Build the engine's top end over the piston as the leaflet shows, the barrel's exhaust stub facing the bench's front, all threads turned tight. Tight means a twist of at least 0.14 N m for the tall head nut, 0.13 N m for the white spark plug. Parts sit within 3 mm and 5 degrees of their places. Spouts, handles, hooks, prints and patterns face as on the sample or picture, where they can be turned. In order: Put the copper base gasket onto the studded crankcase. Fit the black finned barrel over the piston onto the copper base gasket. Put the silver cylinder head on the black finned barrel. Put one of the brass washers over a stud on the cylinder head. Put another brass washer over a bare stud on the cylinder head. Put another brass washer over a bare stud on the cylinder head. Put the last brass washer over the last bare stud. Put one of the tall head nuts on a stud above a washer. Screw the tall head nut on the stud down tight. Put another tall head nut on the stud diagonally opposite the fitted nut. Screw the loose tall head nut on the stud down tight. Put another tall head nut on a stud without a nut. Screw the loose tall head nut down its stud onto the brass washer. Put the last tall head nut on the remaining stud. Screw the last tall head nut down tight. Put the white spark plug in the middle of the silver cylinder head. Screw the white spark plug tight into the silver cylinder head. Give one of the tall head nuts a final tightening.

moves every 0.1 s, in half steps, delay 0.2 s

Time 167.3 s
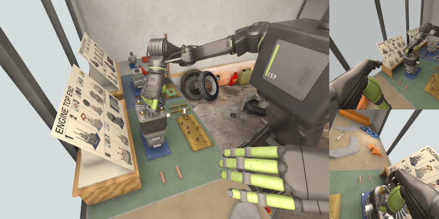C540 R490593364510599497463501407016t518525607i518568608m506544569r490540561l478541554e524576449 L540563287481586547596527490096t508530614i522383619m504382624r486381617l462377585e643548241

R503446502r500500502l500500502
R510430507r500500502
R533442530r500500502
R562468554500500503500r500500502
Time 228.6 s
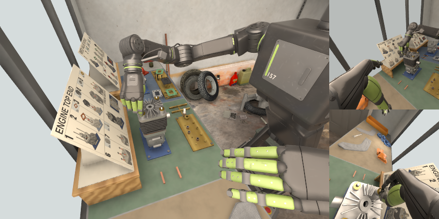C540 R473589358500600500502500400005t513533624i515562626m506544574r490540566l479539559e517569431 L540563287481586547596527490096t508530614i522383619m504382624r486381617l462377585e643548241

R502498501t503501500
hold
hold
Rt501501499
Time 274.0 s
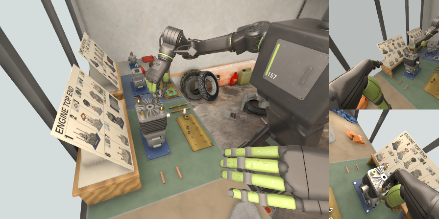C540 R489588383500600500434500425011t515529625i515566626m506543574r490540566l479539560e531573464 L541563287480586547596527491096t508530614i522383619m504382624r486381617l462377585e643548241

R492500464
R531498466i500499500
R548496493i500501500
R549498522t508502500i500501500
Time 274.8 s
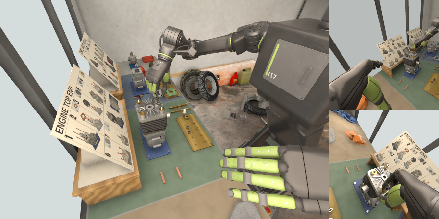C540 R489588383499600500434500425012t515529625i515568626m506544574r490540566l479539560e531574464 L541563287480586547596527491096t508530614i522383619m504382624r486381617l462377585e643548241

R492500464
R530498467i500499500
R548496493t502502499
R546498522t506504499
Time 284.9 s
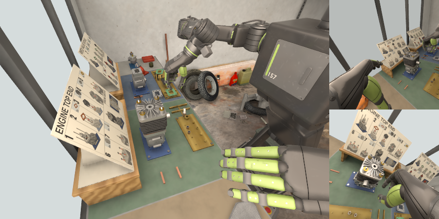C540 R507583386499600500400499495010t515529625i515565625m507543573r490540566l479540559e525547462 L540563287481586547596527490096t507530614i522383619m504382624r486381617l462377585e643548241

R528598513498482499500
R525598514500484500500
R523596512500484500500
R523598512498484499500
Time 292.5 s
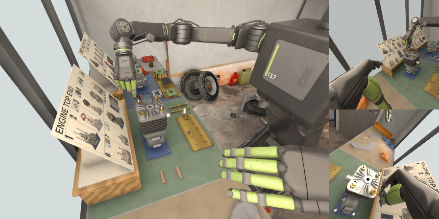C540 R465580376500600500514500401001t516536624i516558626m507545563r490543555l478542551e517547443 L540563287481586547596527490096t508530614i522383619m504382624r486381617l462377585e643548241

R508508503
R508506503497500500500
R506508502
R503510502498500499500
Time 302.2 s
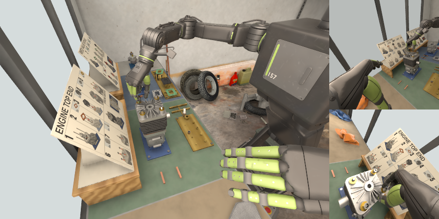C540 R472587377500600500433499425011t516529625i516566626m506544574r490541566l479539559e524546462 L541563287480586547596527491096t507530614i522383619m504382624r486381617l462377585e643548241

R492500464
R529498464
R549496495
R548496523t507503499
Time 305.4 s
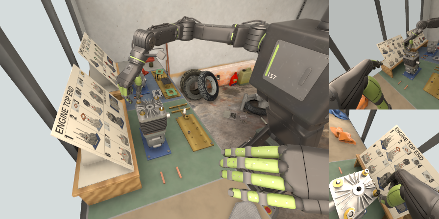C540 R463588376500600500433500426010t515529624i515564625m506544574r490541566l479539559e522546457 L541563287481586547596527490096t507530614i522383619m504382624r486381617l462377585e643548241

R543498482
R548498509t506502500
R529496534t506503500
R491496546t502501500
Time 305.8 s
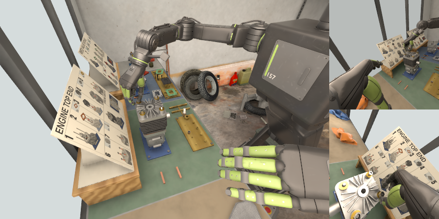C540 R468588373500600500433500426013t511526625i515564625m506544574r490541566l479539559e522546457 L540563288481586547596527490096t507530614i522383619m504382624r486381617l462377585e643548241

R464500525t499500500
R448502499t499500500e482492467
R474500471i499495499e478494459
R513496460i500499500e486496472
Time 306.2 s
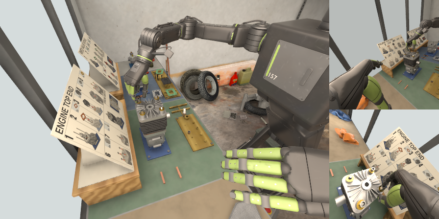C540 R468588378499600500433500426012t516529624i516568626m506544574r490541566l479539559e524547461 L541563287480586547596527491096t507530614i522383619m504382624r486381617l462377585e643548241

R540498480e500498500
R550498510e514500528
R529498534500500500500t505504500e520502537
R490496543t501501500
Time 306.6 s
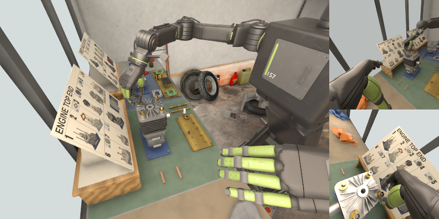C540 R467588374500600500433500426013t511526625i515564626m506544574r490541566l479539559e522545457 L540563288481586547596527490096t507530614i522383619m504382624r486381617l462377585e643548241

R464498525
R450500500
R474502471i499496499
R513500460
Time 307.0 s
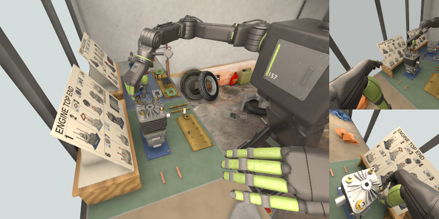C540 R468588378500600500433500425012t515529625i516568626m506544574r490541566l479539559e524546461 L541563287480586547596527491096t507530614i522383619m504382624r486381617l462377585e643548241

R541496478
R553496510i500501500
R529496534t505504499
R489498544t501501500
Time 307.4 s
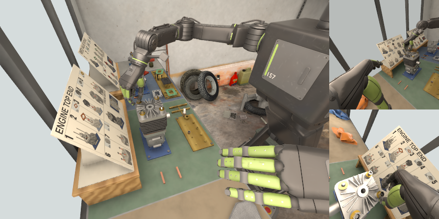C540 R468588373500600500433501426013t511526625i515564625m506544574r490541566l479539559e522546457 L540563288481586547596526490096t507530614i522383619m504382624r486381617l462377585e643548241

R464500525i500499500e498498496
R448502499i499495499e486494472
R473500470i500495499
R514498461i500499500
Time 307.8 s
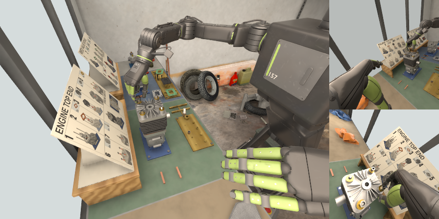C540 R468588379500600500433500426012t515529625i515569626m506544574r490541566l479539559e524546461 L541563287480586547596527491096t507530614i522383619m504382624r486381617l462377585e643548241

R541496478
R551496509
R530496533t507503500
R491496546t502501500
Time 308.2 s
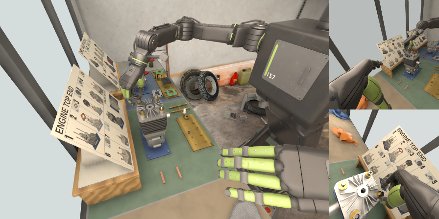C540 R469588374500600500433500426012t512527625i515565626m506544574r490541566l479539559e523546459 L540563288481586547596527490096t507530614i522383619m504382624r486381617l462377585e643548241

R464500525
R448502499t499500500i499496499
R471502476i499495499
R512498461i500499500e488488473
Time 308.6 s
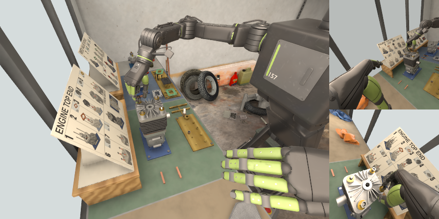C540 R469588378500600500434500425012t516529625i516569626m506544574r490541566l479539559e524546461 L541563287480586547596527491096t507530614i522383619m504382624r486381617l462377585e643548241

R535496474e500488497
R539496494e506496512
R523496512t508505499e506506515
R497498520t503502499e506504512
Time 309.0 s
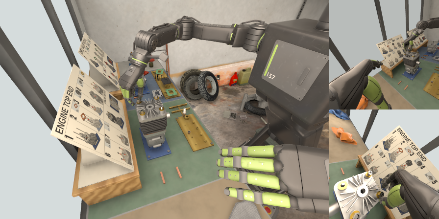C540 R467588373500600500433500426014t509525625i515565626m506544574r490541566l479539559e522545457 L540563288481586547596526490096t507530614i522383619m504382624r486381617l462377585e643548241

R486500519t501500500
Rt499499500
hold
hold
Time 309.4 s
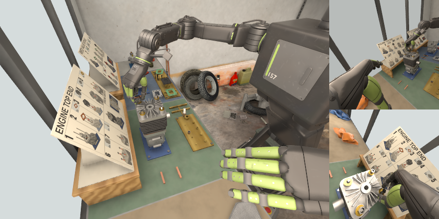C540 R468588376500600500433500426010t516529624i515565626m506544574r490541566l479539559e523546459 L540563287481586547596527491096t507530614i522383619m504382624r486381617l462377585e643548241

hold
R502498501
hold
R502498501500492500500
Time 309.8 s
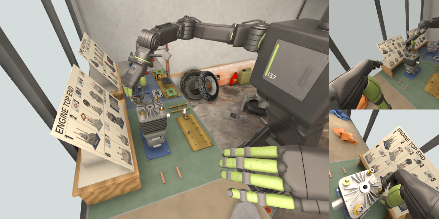C540 R468588376500600500433500426011t515529624i515565626m506544574r490541566l479539559e523545459 L540563287481586547596527490096t507530614i522383619m504382624r486381617l462377585e643548241

R503498500500480500500
R501498498500464500500
R503500500500446500500
R502500501498430499500
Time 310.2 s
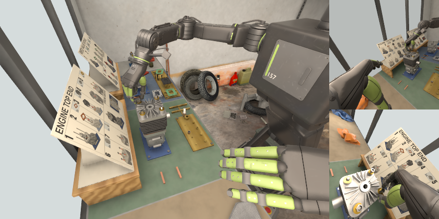C540 R468588376500600500438500421011t515529624i515565626m506544574r490541566l479539559e523546459 L540563287481586547596527490096t507530614i522383619m504382624r486381617l462377585e643548241

R500498503498416499500
R502496501499422502500
R503496500499456502500
R503498502499486502500
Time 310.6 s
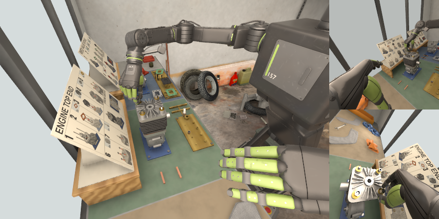C540 R468588376501600500483501401011t515529624i515565626m506544574r490541566l479539559e520550453 L540563287481586547596527490096t507530614i522383619m504382624r486381617l462377585e643548241

hold
R502498504
hold
hold
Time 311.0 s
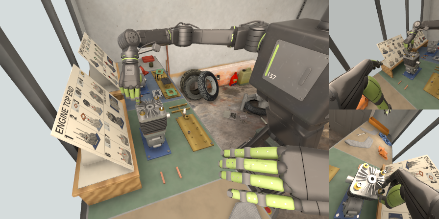C540 R468588376500600500504500400011t515529624i515565626m506544574r490541566l479539559e519551449 L540563287481586547596527490096t507530614i522383619m504382624r486381617l462377585e643548241

Rt500505500i500494499
hold
Ri500494500
Rt500504500i501496500
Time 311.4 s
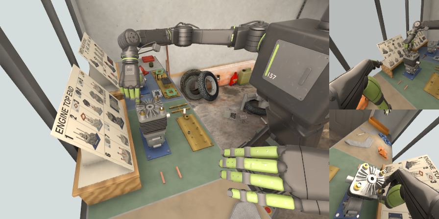C540 R468588376500600500503500400009t515530624i515563626m506544574r490541566l479539559e519551449 L540563287481586547596527490096t507530614i522383619m504382624r486381617l462377585e643548241

Rt500502499i500498499
Rt501514495i502487494m500500498r500500498l500500499
Rt502524490i504477489m500500497r500500497l500500497
Rt503528487i505473486m500500497
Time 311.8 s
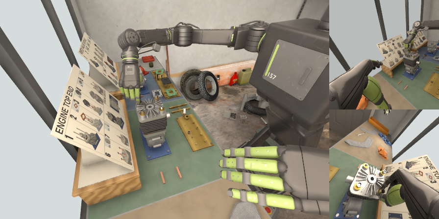C540 R468588376500600500503500400002t515534624i516558625m506544574r490541566l479539559e519551449 L540563287481586547596527490096t508530614i522383619m504382624r486381617l462377585e643548241

R503496502500506500500t503527488m500500497r500500497l501500497
R503496502500516500500m500500497r500500497e505490514
R502496501500528500500m500500497r500500497l501501498
R502496501500538500500m500500497r500500497l500500498
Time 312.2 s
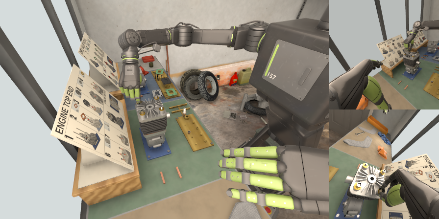C540 R468589376500600500500500400000t514536623i517557624m506544570r490541562l479539556e519551450 L540563287481586547596527490096t508530614i522383619m504382624r486381617l462377585e643548241

R502496501500544500500
R502498501500546500500t508527488i504474487m500500497r500501497l500500498
R500498503500546500500
R500498503500546500500t511527488i504475488m500500497
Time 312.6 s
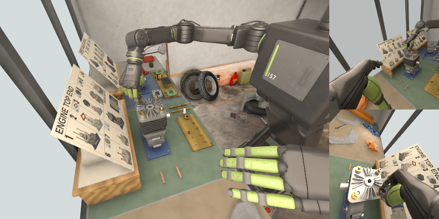C540 R468589376500600500471500404000t511536623i518556624m507544567r490541559l479539553e521549455 L540563287481586547596527490096t508530614i522383619m504382624r486381617l462377585e643548241

R500498503502546501500r499501498l500501499
R499498504502546501500
R499498504500548500500t513528488i504476488m500501499l500501499
R501498506500548500500e500482497
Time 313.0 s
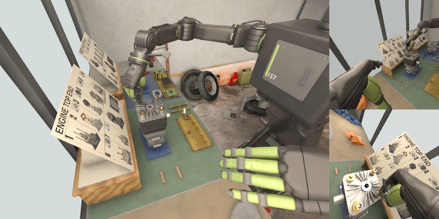C540 R468588375500600500438500422000t509536623i517556624m507544564r490542556l479541551e523546459 L540563287481586547596527491096t507530614i522383619m504382624r486381617l462377585e643548241

R501498506500540500500t515528487i504477488r500501499l500501500
R501498506500522500500
hold
Rt518528487
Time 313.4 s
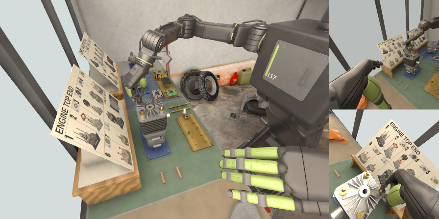C540 R468588375500600500419499441000t508536623i518555624m507545563r490543556l478542551e523544458 L540563287481586547596527491096t508530614i522383619m504382624r486381617l462377585e643548241

hold
R502498504500500500500
Rt519528487
hold
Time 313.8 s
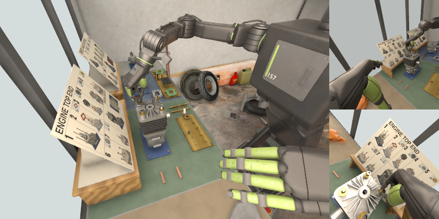C540 R468588375499600500419499441000t508536623i517555624m507545563r490543556l478542551e523544458 L540563287481586547596527491096t508530614i522383619m504382624r486381617l462377585e643548241

Rt520529486i504478489
R503498502500500500500
hold
hold
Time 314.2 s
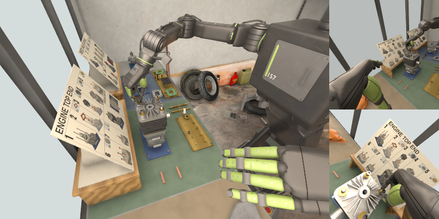C540 R468588375499600500419499441000t510536623i516556624m507545563r490543556l478542551e523544458 L540563287481586547596527490096t508530614i522383619m504382624r486381617l462377585e643548241

hold
R502498504t513524490i503482492
R502498504501500498500t505509497i501492497
Rt499499500i500501500
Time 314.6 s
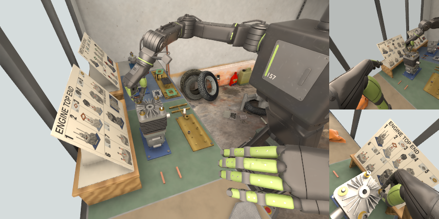C540 R468588375499600499419499441000t512536623i516557624m507545563r490543556l478542551e523544458 L540563287481586547596527490096t508530614i522383619m504382624r486381617l462377585e643548241

R502498504501502498500t499497500i500502500
R501498506500502500500t501495500i500504500
Rt501496500
hold
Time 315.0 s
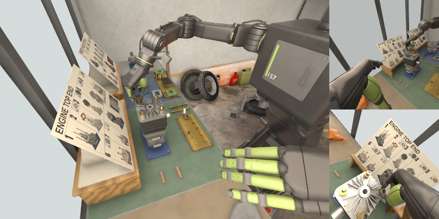C540 R468588375500600500419500441005t511533623i516560625m507545563r490543556l478542551e523544458 L540563287481586547596527491096t507530614i522383619m504382624r486381617l462377585e643548241

R502496501
R502484501
R504470501500502500500
R520456503500506500500t500499500m500500501r500500501l500500501
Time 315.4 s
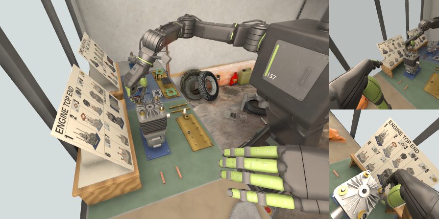C540 R468588376500600500419500441008t512530623i516562625m507545563r490543556l478542551e523544458 L540563287481586547596527490096t508530614i522383619m504382624r486381617l462377585e643548241

R541448506500510500500t501499500i499501500m500498504r500498504l501498503
R571464509500518500500t502499501m500497506r500499503l500499503
R597486511500526500500t503499501i500502501m500500505r500498506l501498505
R609498515500530500500t502500501i500501501m500500504l500499503e516482522
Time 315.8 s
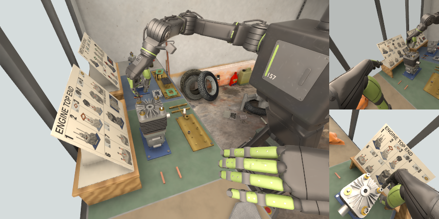C540 R474579376500600500416500446009t512529623i515563625m507544565r490542558l478541553e524540460 L540563287481586547596527490096t507530614i522383619m504382624r486381617l462377585e643548241

R609500515501530498500r500500504l500500503
R608512513501532498500t501500500m500500502r500500502l500500502
R602528511501534498500m500500502r500500502
R589552512501534498500m499500502r500500502l501500501
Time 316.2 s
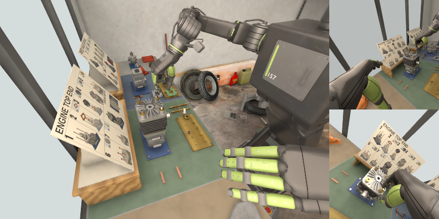C540 R497579379500600500406499466010t514529624i515564626m507543570r490541563l478540557e527537464 L540563287481586547596527490096t507530614i522383619m504382624r486381617l462377585e643548241

R572574511501536498500m499500502r500500502l501500501
R550592510501534498500m500500502e473534460
R533600510501530498500m500501502e476544459
R526604509501530498500l500500501e477556458
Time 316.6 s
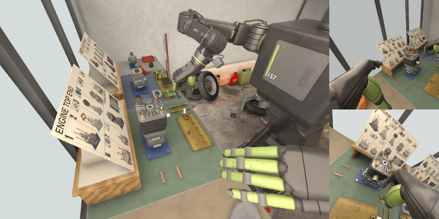C540 R514592381500600500400500492010t515529624i515564626m506543573r490540566l479539559e524539460 L540563287481586547596527490096t507530614i522383619m504382624r486381617l462377585e643548241

R524604508500530500500e481564458
R524604508500530500500e486570462
R523604510500528500500e493572462
R517596508500522500500e499564472
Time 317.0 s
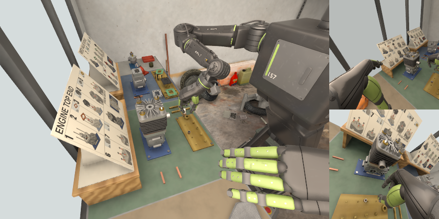C540 R519615382500600500401500514010t515529624i515564626m506544574r490540566l479539560e519551450 L540563287481586547596527490096t507530614i522383619m504382624r486381617l462377585e643548241

R511586506500514500500e504556478
R506568502e505542486
R503546502e505528494
R500522503e503512500
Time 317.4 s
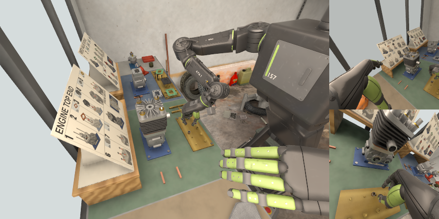C540 R522635383501600501404501528010t515529624i515564626m506544574r490540566l479539560e519565444 L540563287481586547596527491096t507530614i522383619m504382624r486381617l462377585e643548241

Re502504501
hold
hold
hold
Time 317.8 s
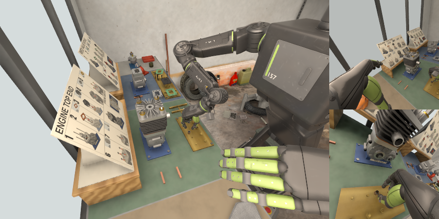C540 R522640383501600500404500528010t515529624i515564626m506544574r490540566l479539560e520569443 L540563287481586547596527490096t507530614i522383619m504382624r486381617l462377585e643548241

R504508498499502502500
R506520495499504502500
R505524496
R503522500
R502520501
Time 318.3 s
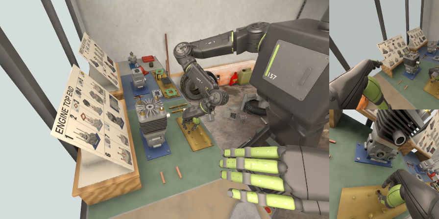C540 R523642382500600500404500529010t515529624i515564626m506544574r490540566l479539560e520571442 L540563287481586547596527491096t508530614i522383619m504382624r486381617l462377585e643548241

R500516503
R500510503
hold
Ri500501500
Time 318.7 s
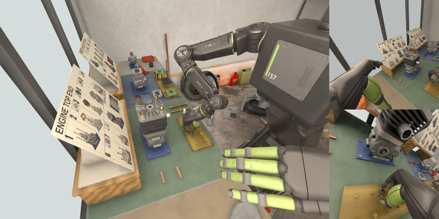C540 R523647382500600500404500530010t515529624i515564626m506544574r490540566l479539560e520573441 L540563287481586547596527491096t508530614i522383619m504382624r486381617l462377585e643548241

hold
Rt500505500i500494500
Ri500495500
Rt500505500i501493500
Rt500504500i501493500
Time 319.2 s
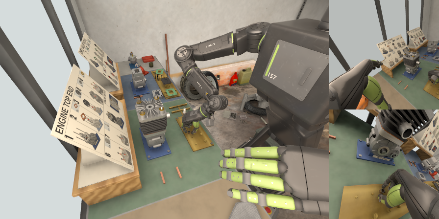C540 R523647382500600500405500530007t515531624i515563626m506544574r490540566l479539560e521574441 L540563287481586547596527490096t508530614i522383619m504382624r486381617l462377585e643548241

Rt500504500i501493500
Rt500502499i501494498
Rt501508497i502489496m500500498r500500498l500500498
Rt502515495i503485494m500500497r500500497
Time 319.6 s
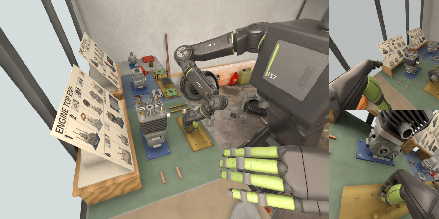C540 R523647382500600500404500530002t515534625i516559627m506544574r490540566l479539560e521574441 L540563287481586547596527490096t508530614i522383619m504382624r486381617l462377585e643548241

Rt502517494i503484493m500500497r500500497l501500497
Rm500500497r500500497
Ri502484494m500500497r500500497l501501498
Rm500500497r500500497l501500498
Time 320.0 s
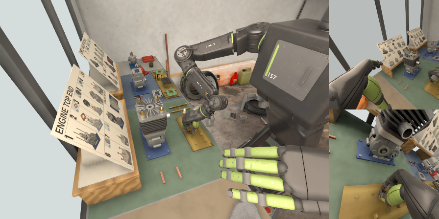C540 R523647382500600500404500530001t515535624i517557626m506544571r490540563l479539557e521574441 L540563287481586547596527490096t508530614i522383619m504382624r486381617l462377585e643548241

Rt502515495m500500497r500500497l500500498
R500496503
R500482503t502516495m500500497r500501497l500500498e496486499
R500462503e492474501
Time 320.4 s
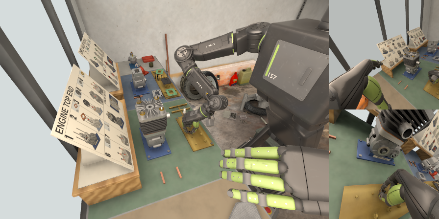C540 R523647382500600500404500530001t515535624i517557626m506544567r490540560l479540554e521574441 L540563287481586547596527491096t508530614i522383619m504382624r486381617l462377585e643548241

R500434503m500500497r500501498l500501498e491464506
R502412501500496500500e490454513
R497406500500484500500e493442522
R493414500500472500500m500501499r499501499l500501499e498438533
